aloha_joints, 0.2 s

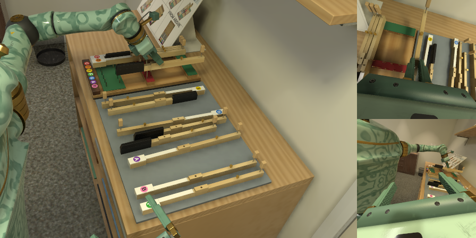R joints 58 35 -27 117 -73 87 -95, 395 -62 241, -41 91 -7, 83 41 38, 110. L joints 106 98 -82 101 -121 74 -1, 514 599 145, 59 15 -79, 25 -97 0, 11. Torso joints 185. Base. Camera 399 -382 814, 15 71 -69, 99 -12 10
[1.858, 1.706, -1.424, 1.761, -2.114, 1.292, -0.010, 0.10, 1.008, 0.619, -0.470, 2.048, -1.272, 1.516, -1.653, 1.00, 0.185, 0.000, 0.000, 0.000]

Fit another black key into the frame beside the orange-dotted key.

[1.942, 1.740, -1.498, 1.615, -2.027, 1.252, -0.190, 0.00, 1.011, 0.619, -0.469, 2.050, -1.272, 1.516, -1.650, 1.00, 0.184, 0.000, 0.000, 0.000]
